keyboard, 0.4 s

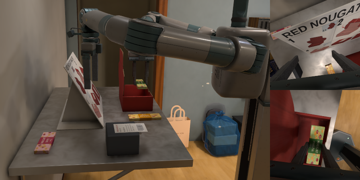R 36 348 1383, 0 100 0, 99 0 14, 48. L -174 278 1094, 0 100 0, 7 0 100, 128. Base. Camera 468, 1 27 96, 100 -2 0

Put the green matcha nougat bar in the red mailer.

R> a4 f57 x1
